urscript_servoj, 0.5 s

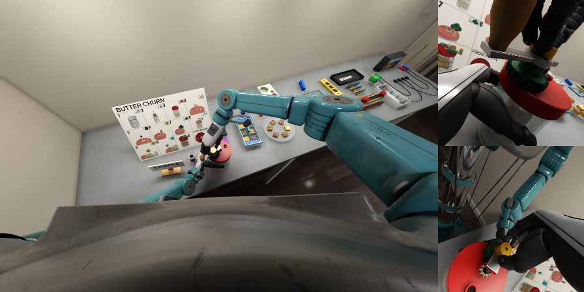R joints 65 12 -91 69 107 -67 -85, 370 9 195, 0 0 -100, -67 74 0, 24, tips 15 27 124, 24 67 126, 6 67 125. L joints 9 14 -59 63 66 22 36, 392 -11 78, 30 -88 -37, -94 -33 0, 96, tips 15 13 122, 21 -101 126, 4 -98 126. Torso joints 582. Base. Head -3 61. Camera 79 -3 742, 49 -2 -87, -5 -100 0
servoj([1.1302, 0.2094, -1.5949, 1.1980, 1.8605, -1.1766, -1.4824]) # right
rq_move(190) # right
set_thumb([0.015, 0.027, 0.124]) # right
set_index([0.024, 0.067, 0.126]) # right
set_middle([0.006, 0.067, 0.125]) # right
servoj([0.1569, 0.2459, -1.0254, 1.1075, 1.1480, 0.3865, 0.6198]) # left
rq_move(0) # left
set_thumb([0.015, 0.013, 0.122]) # left
set_index([0.021, -0.101, 0.126]) # left
set_middle([0.004, -0.098, 0.126]) # left
set_torso([0.582])
set_base([0.000, 0.000, 0.0000])
set_head([-0.0465, 1.0616])

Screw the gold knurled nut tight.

servoj([1.1153, 0.2768, -1.5913, 1.2962, 1.8143, -1.0631, -1.3060]) # right
rq_move(241) # right
set_thumb([0.017, 0.044, 0.119]) # right
set_index([0.023, 0.057, 0.123]) # right
set_middle([0.005, 0.057, 0.123]) # right
servoj([0.1551, 0.2442, -1.0223, 1.1087, 1.1495, 0.3839, 0.6140]) # left
rq_move(36) # left
set_thumb([0.015, -0.003, 0.125]) # left
set_index([0.020, -0.087, 0.129]) # left
set_middle([0.004, -0.088, 0.126]) # left
set_head([-0.0450, 1.0612])
